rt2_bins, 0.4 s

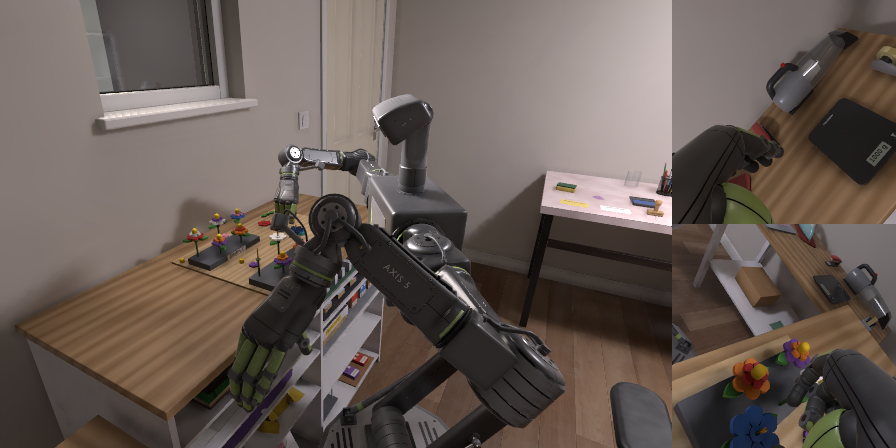R 310 -311 132, 1 2 -100, 10 99 2, 21, tips 17 22 106, 17 72 107, 6 44 74, -10 40 66, -21 39 60. L 334 454 237, 0 0 -100, -77 -64 0, 96, tips 15 12 123, 21 -106 124, 4 -106 125, -13 -107 122, -28 -104 102. Base. Camera 297 882 637, -10 -91 -40, -99 10 1

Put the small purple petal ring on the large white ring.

0 184 151 122 126 128 91 202 128 128 128 128 128 128 128 128 128 128 128 127 128 128 127 128 128 128 128 128 128 0 128 128 128 128 128 128 128 128 128 128 128 128 128 128 128 128 128 128
